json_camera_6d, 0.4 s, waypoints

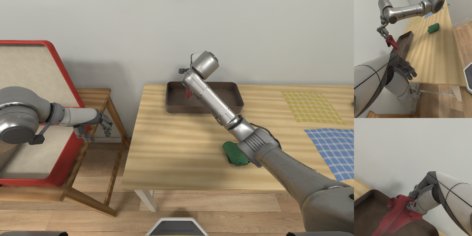R 85 -234 765, -1 29 96, -1 -96 29, 5, tips 16 36 136, 25 55 136, 8 59 137, -12 52 131. L -285 66 549, 0 64 77, -83 43 -36, 36, tips 14 -24 135, 25 -77 136, 6 -77 135, -12 -77 131. Base. Head 0 50. Camera 1468, 0 -64 -77
{"right": {"position": [0.085, -0.234, 0.765], "rotation": [-1.000, 0.003, -0.008, -0.005, -0.957, 0.291], "gripper": 0.005, "thumb": [0.016, 0.036, 0.136], "index": [0.025, 0.055, 0.136], "middle": [0.008, 0.059, 0.137], "ring": [-0.012, 0.052, 0.131]}, "left": {"position": [-0.285, 0.066, 0.549], "rotation": [0.557, 0.640, -0.529, -0.831, 0.426, -0.359], "gripper": 0.036, "thumb": [0.014, -0.024, 0.135], "index": [0.025, -0.077, 0.136], "middle": [0.006, -0.077, 0.135], "ring": [-0.012, -0.077, 0.131]}, "base": [0.000, 0.000, 0.000], "head": [0.001, 0.874]}

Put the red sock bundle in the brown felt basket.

{"right": {"position": [0.086, -0.265, 0.801], "rotation": [-1.000, -0.007, 0.002, 0.007, -0.962, 0.273], "gripper": 0.000, "thumb": [0.019, 0.057, 0.129], "index": [0.023, 0.045, 0.132], "middle": [0.006, 0.052, 0.134], "ring": [-0.012, 0.052, 0.132]}, "left": {"position": [-0.285, 0.066, 0.550], "rotation": [0.557, 0.640, -0.529, -0.831, 0.426, -0.359], "gripper": 0.036, "thumb": [0.014, -0.024, 0.134], "index": [0.025, -0.077, 0.136], "middle": [0.006, -0.077, 0.135], "ring": [-0.012, -0.078, 0.131]}, "base": [0.000, 0.000, 0.000], "head": [0.002, 0.874]}
